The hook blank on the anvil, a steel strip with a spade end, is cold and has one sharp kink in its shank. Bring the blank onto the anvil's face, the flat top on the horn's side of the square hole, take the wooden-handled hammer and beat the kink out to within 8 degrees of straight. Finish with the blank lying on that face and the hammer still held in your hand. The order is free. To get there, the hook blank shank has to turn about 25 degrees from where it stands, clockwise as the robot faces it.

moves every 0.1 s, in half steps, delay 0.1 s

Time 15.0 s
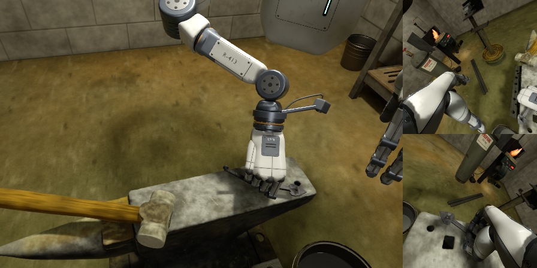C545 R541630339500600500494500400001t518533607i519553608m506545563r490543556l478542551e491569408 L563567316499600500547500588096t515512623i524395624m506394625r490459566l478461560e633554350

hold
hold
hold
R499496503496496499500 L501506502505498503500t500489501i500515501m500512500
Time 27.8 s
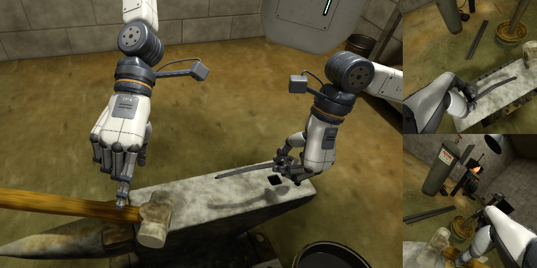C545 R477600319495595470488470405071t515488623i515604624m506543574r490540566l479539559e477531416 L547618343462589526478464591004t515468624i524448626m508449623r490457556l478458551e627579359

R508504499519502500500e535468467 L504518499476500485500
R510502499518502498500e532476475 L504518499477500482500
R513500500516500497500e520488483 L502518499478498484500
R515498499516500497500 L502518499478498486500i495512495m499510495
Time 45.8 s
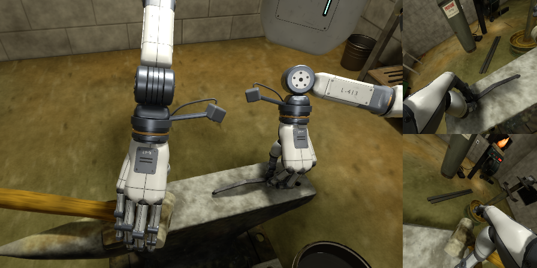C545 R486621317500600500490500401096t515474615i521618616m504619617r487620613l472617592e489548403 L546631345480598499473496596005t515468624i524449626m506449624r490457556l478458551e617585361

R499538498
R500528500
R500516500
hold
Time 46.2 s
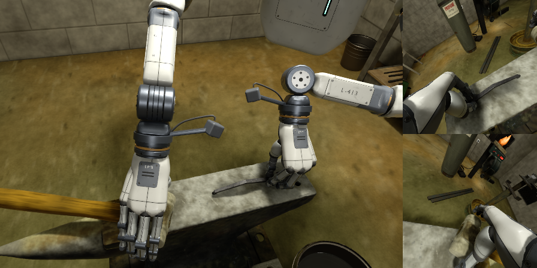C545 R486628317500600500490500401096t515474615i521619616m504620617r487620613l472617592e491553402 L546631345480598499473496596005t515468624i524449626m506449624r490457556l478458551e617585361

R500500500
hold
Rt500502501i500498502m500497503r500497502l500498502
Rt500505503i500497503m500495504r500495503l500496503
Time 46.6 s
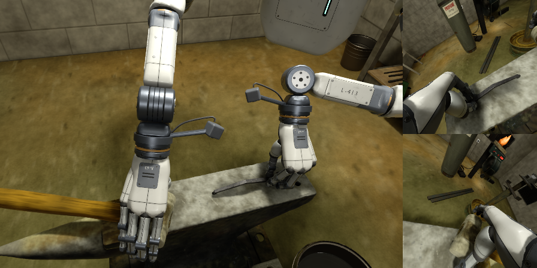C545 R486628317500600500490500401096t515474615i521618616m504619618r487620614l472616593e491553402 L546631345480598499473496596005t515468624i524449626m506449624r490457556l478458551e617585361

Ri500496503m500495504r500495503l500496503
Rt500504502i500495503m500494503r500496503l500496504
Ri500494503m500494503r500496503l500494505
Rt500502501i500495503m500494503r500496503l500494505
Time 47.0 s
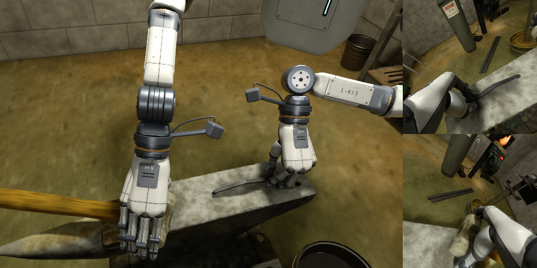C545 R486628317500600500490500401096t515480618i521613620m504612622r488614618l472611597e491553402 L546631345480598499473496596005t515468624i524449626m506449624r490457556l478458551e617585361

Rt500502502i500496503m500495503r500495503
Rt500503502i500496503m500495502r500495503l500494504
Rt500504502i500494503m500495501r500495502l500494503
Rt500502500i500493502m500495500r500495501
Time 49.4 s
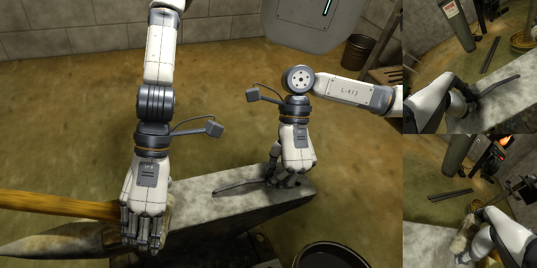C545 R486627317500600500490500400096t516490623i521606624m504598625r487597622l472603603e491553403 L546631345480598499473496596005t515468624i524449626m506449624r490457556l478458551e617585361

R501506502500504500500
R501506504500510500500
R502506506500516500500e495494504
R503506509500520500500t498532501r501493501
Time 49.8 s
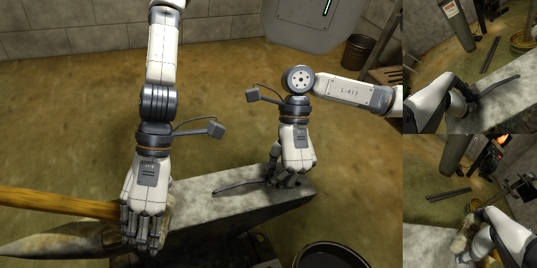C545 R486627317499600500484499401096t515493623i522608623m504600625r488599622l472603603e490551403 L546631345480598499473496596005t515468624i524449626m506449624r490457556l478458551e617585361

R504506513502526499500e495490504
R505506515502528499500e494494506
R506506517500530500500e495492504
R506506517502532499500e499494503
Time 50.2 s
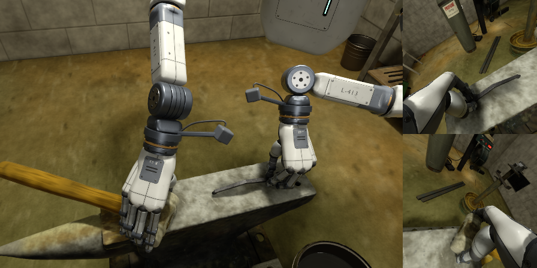C545 R486627319499600499465499406096t513493623i522609623m504601625r488600622l472603603e489549403 L546631345480598499473496596005t515468624i524449626m506449624r490457556l478458551e617585361

R505504515502532499500e502496499
R505504515500530500500e504494494
R505504515500530500500t501530501i497471506r501492501e504500494
R505504515502530499500i497469506e504506499
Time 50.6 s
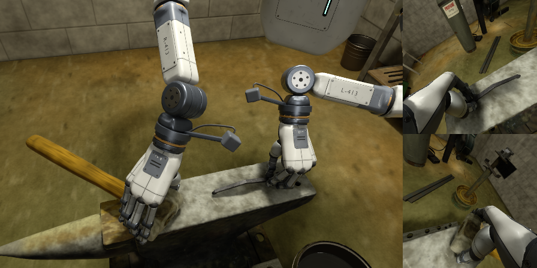C545 R486627322499600499446499416096t513493624i522609623m504601625r488600622l472603603e489548403 L546631345480598499473496596005t515468624i524449626m506449624r490457556l478458551e617585361

R507504515502530499500e504514499
R507504515502530499500t500529501i497470506m501477499e505520496
R506504513500532500500
R506504513500532500500
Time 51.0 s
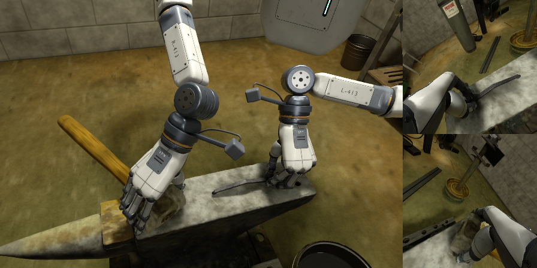C545 R487627324499600499429499430096t514493624i522609623m504601626r488600622l472603603e490551402 L546631345480598499473496596005t515468624i524449626m506449624r490457556l478458551e617585361

R508504512501530497500t500529501i497469506
R508504512501530497500
R508504512500530500500
R508504512500530500500
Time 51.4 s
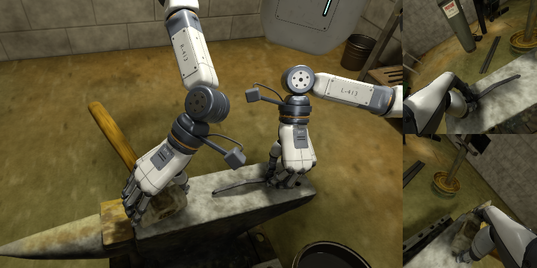C545 R487627326499600499415499447096t515493624i522609623m504601626r488600622l472603603e493552401 L546631345480598499473496596005t515468624i524449626m506449624r490457556l478458551e617585361

R508504510501528497500
R508504510501526497500
R507504508502522499500t500528501i497468506
R506504506500516500500
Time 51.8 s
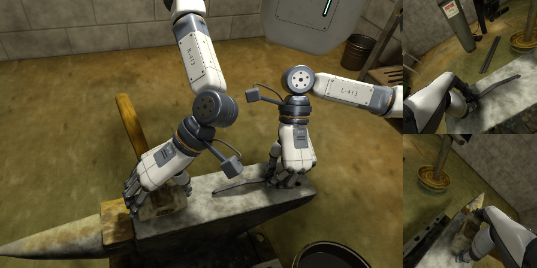C545 R487627327499600500407499463096t515493624i521609623m504601626r488600622l472603603e497554399 L546631345480598499473496596005t515468624i524449626m506449624r490457556l478458551e617585361

R508504504499510498500
Rt499528501i497467506
hold
hold
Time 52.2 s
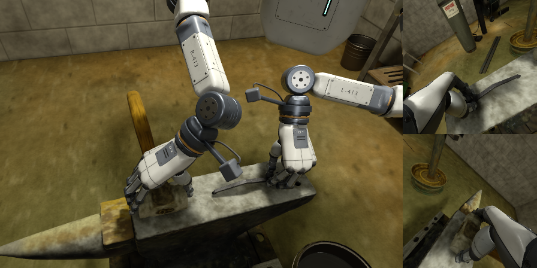C545 R487627328500600500406499467096t516493624i521609623m504600626r488599622l472603603e497554398 L546631345480598499473496596005t515468624i524449626m506449624r490457556l478458551e617585361

R500500500500500500500
hold
Rt497528501i498465506
hold
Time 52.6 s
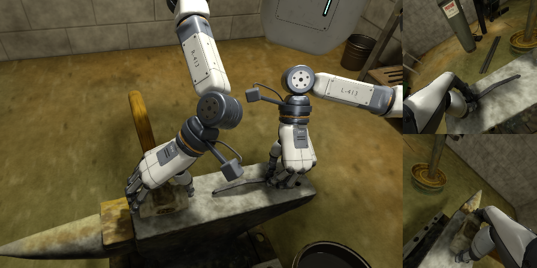C545 R487627328499600500406499467096t517493624i521608623m504600626r488599622l472603603e497554398 L546631345480598499473496596005t515468624i524449626m506449624r490457556l478458551e617585361

R500500500500500500500
Rt496528501i498467506
hold
hold
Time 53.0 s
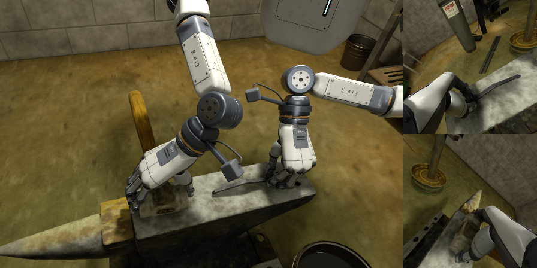C545 R487627328499600500406499467096t516493624i521608623m504600626r488599622l472603603e497554398 L546631345480598499473496596005t515468624i524449626m506449624r490457556l478458551e617585361

Ri498465506
Rt497516502i499481505m501488500r501496501
Rt500501500i500498501m500499500r500499500
Rt500498500i500502499m500502500r500502500l500502499
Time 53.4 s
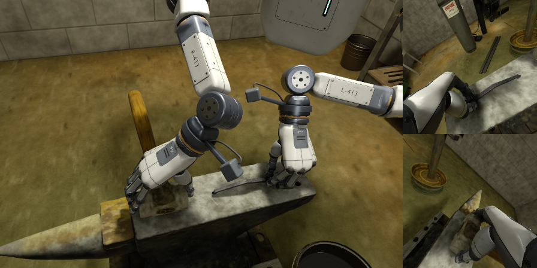C545 R487627328499600500406499467096t516491623i521610623m504600626r488599622l472603603e497554398 L546631345480598499473496596005t515468624i524449626m506449624r490457556l478458551e617585361

Rt500497500i500504498m500504500r500504500l500504497
Rt500493498i499507495m500509498r500510498l501506496
Rt499485493i499515487m500515493r500515494l499515488
Rt499484489i499516486m500513493l499513490
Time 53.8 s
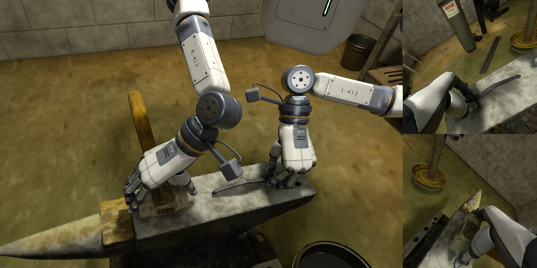C545 R488627328500600500406500466096t516481620i521618619m503609624r488609620l473609599e497554398 L546631345480598499473496596005t515468624i524449626m506449624r490457556l478458551e617585361

Rt498487490i500511489m500510493r500509494l499507494
Rt499497497i501499500r500507496
Rt498502501i501492506
Rt500503502i501492507
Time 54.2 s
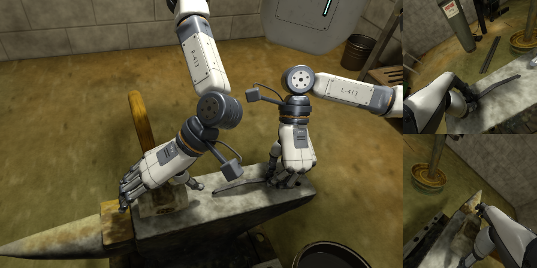C545 R488627328499600500406499467096t515472614i521624612m503619617r488620614l472616593e497554398 L546631345480598499473496596005t515468624i524449626m506449624r490457556l478458551e617585361

Rt501503501i500495504
hold
hold
hold
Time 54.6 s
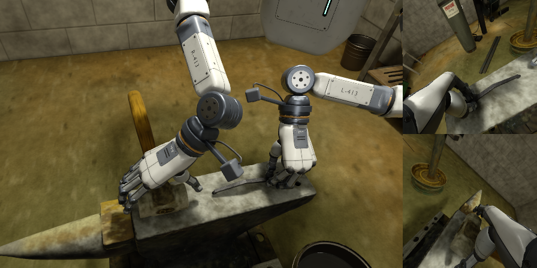C545 R487627328499600500406499467096t516475615i521619616m503619617r488620614l472616593e497554398 L546631345480598499473496596005t515468624i524449626m506449624r490457556l478458551e617585361

hold
R500498500
R502492499
R502478499499502498500
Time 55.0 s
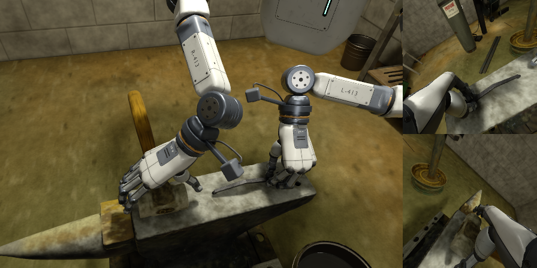C545 R488627328499600500406499466096t516475615i521619616m503619617r488620614l472616593e497553398 L546631345480598499473496596005t515468624i524449626m506449624r490457556l478458551e617585361

R500462500
R499456503500500500500
R497466505498498501500
R497476509494496500500
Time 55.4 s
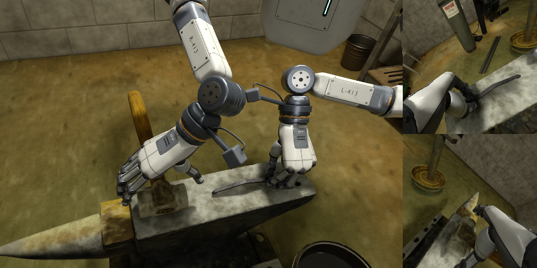C545 R488618328500600499406499467096t516475615i521619616m503619617r488620614l472616593e494548400 L546631345480598499473496596005t515468624i524449626m506449624r490457556l478458551e617585361

R495474516489496499500
R496472527487496498500
R495474535487494498500
R494482544487492498500e450474546 Le500500500
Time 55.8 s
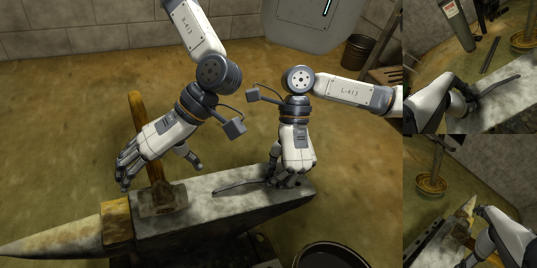C545 R487613333500599489407497463096t516475615i521619616m503619617r488620614l472616593e484544407 L546631345480598499473496596005t515468624i524449626m506449624r490457556l478458551e617585361

R493492553487492498500
R495500559487494498500
R495508561487494498500
R498514556489494499500
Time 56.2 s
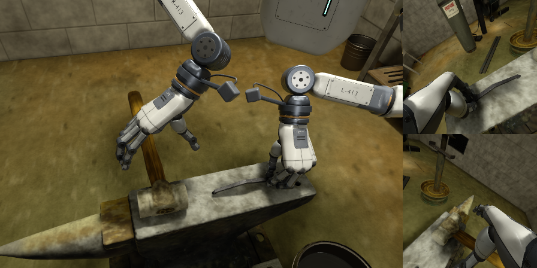C545 R486612345502598479409493459096t516475615i521619616m503619617r488620614l472616593e474541419 L546631345480598499473496596005t515468624i524449626m506449624r490457556l478458551e617585361

R498516545493496498500
R497510528496498499500
R498504513
hold
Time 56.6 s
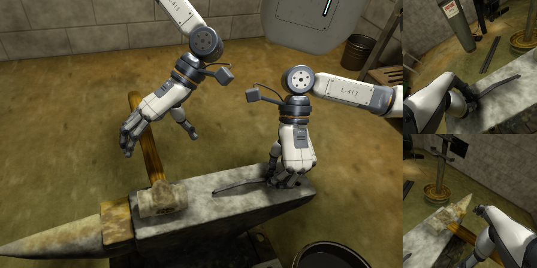C545 R485614352503597475410491458096t516475615i521619616m503619617r488620614l472616593e470543425 L546631345480598499473496596005t515468624i524449626m506449624r490457556l478458551e617585361

hold
hold
Rt514508505i501503498m501502500
Rt545535504i502511494m501507499r499504498l499501499
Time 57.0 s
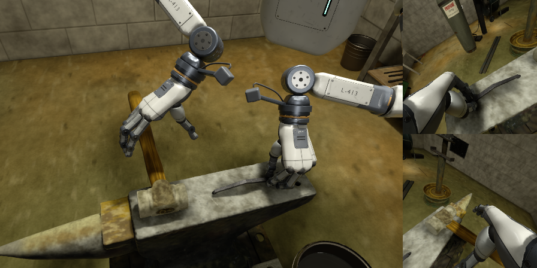C545 R485614352503597475410491458096t518476616i521620615m504620617r488620614l472616593e470543425 L546631345480598499473496596005t515468624i524449626m506449624r490457556l478458551e617585361

Rt562566491i504513492m501522494r498511495l496503498
Rt550591470i504517487m500528488r496520488l492504496 Lt502485496m499507496
Rt508595457i503512490m500525487r496520486l491502497
Rt483569464i502508492l492504494
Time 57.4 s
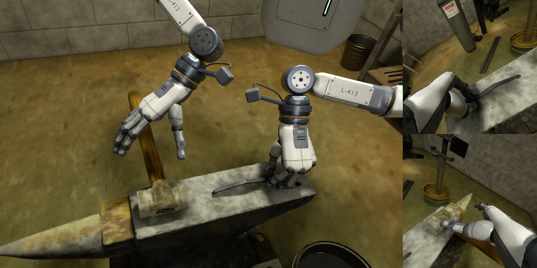C545 R485614352503597475410491458063t584565593i526638603m504648606r484639603l465619590e470543425 L546631345480598499473496596005t515468624i524449626m505449624r490457556l478458551e617585361

Rt476537481i501506494m500505496l496503496
Rt484514493l498503496
R500502500t490506498
R500510500i500501498e501502497
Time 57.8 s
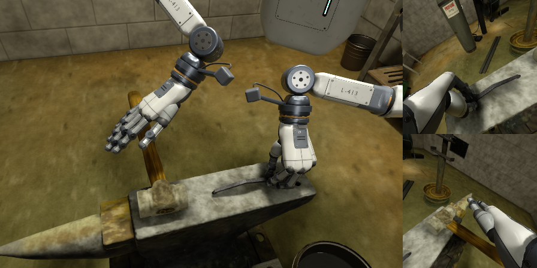C545 R485614352503597475410491458031t559602574i527644597m504653602r483645598l460622585e470543425 L546631345480598499473496596005t515468625i524449626m505449624r490457556l478458551e617585361

R500520500t496502501i500501498e503504495
R500534500e503514495
R500544500i500501498e506524492
R501552502t497501500i500501498e508530491
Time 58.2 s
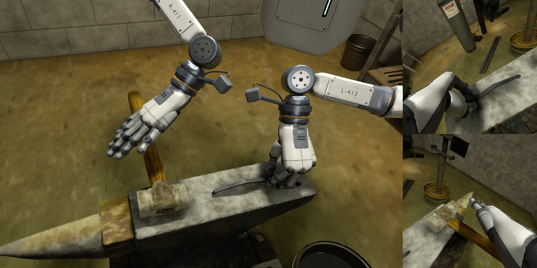C545 R485621352503597475410492457029t556604574i526642599m504653602r483645598l460623585e471546423 L546631345480598499473496596005t515469625i524449626m505449624r490457556l478458551e617585361

R501558502t496501500e508530491
R501558502t501500500e509532490
R500548500t502499500e508528493
R502538499e508522493
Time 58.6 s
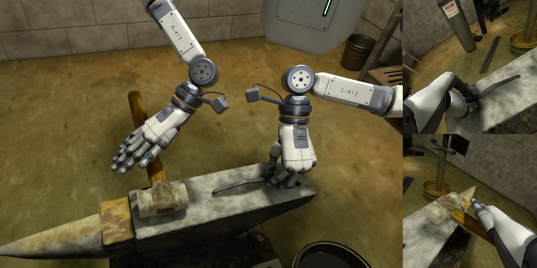C545 R485633352503597475410491457028t555604574i526641600m504653602r483645598l460623585e473553421 L546631345480598499473496596005t515469625i524449626m505449624r490457556l478458551e617585361

R501528502e505514496
R500514500
hold
hold
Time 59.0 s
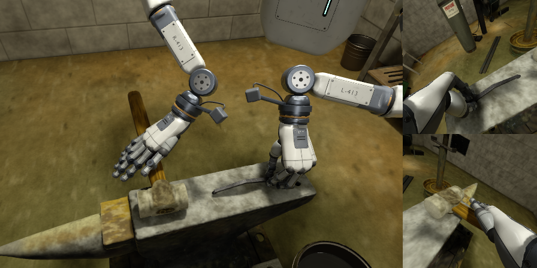C545 R485637352503597475410491457028t556604574i526641600m504653602r483645598l460623585e474555420 L546631345480598499473496596005t515469625i524449626m505449624r490457556l478458551e617585361

hold
R500500500
R500504500 Lt501484495m500506497
R500506500
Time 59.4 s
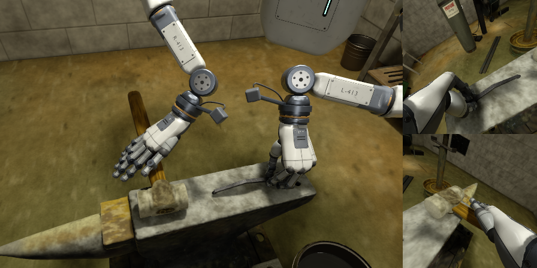C545 R485637352502597475410491458028t556604574i526641600m504653602r483645598l460623585e474555420 L546631345480598499473496596005t515469625i524449626m505449624r490457556l478458551e617585361

R500504500
R500504500
R500506500
R500506500
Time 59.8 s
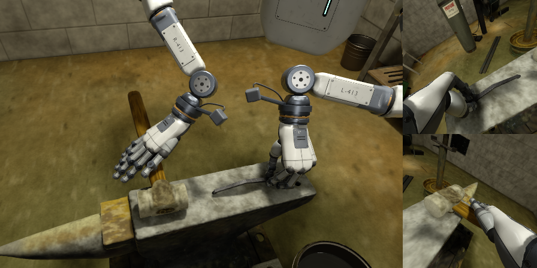C545 R485638352503597475410491458028t556604574i526641600m504653602r483645598l460623585e475556420 L546631345480598499473496596005t514468624i524449626m505449624r490457556l478458551e617585361

R500506500
R500506500
R500504500
R500504500
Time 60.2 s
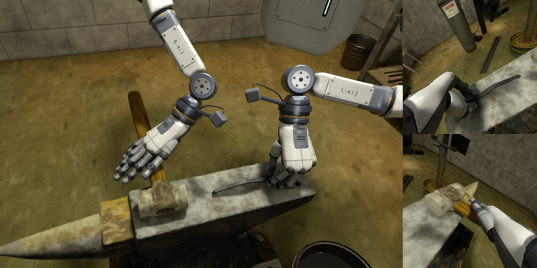C545 R485639352503597475410491457028t556604574i526641600m504653602r483645598l460623585e475557420 L546631345480598499473496596005t514468624i524449626m505449624r490457556l478458551e617585361

R500506500
R500506500l500499501
R500500500t499501500 L500500500
R500498500l500500501
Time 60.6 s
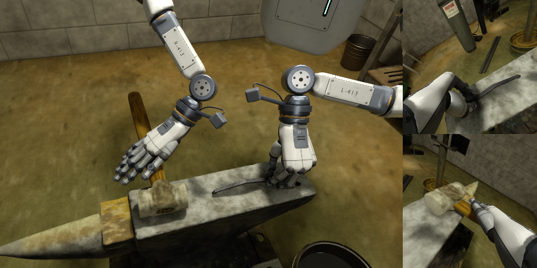C545 R485640352502597475410491457028t556604574i526641600m504653602r483645598l460622585e475557420 L546631345480598499473496596005t514468624i524449626m505449624r490457556l478458551e617585361

hold
hold
Rt501500500l500500499
Rl500499500
